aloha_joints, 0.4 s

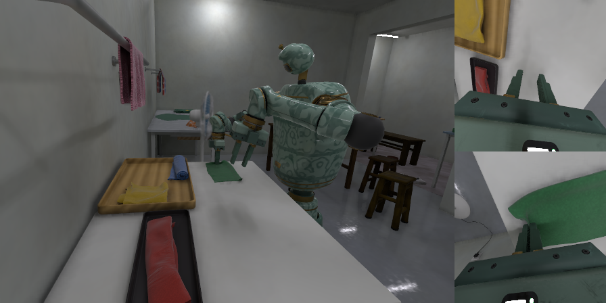R joints 64 31 -65 111 109 -128 -65, 434 -116 13, 0 3 -100, -1 100 3, 3. L joints 84 72 -66 126 117 -107 -4, 445 309 152, 26 -7 -96, -96 -1 -26, 31. Torso joints 298. Base. Camera 661 1030 386, -23 -94 -26, -97 22 6
[1.466, 1.256, -1.149, 2.192, 2.034, -1.872, -0.066, 0.28, 1.108, 0.538, -1.141, 1.936, 1.909, -2.240, -1.126, 0.03, 0.298, 0.000, 0.000, 0.000]

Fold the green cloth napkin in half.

[1.467, 1.256, -1.149, 2.191, 2.034, -1.873, -0.065, 0.28, 1.205, 0.510, -1.195, 1.935, 1.999, -2.275, -1.033, 0.05, 0.298, 0.000, 0.000, 0.000]
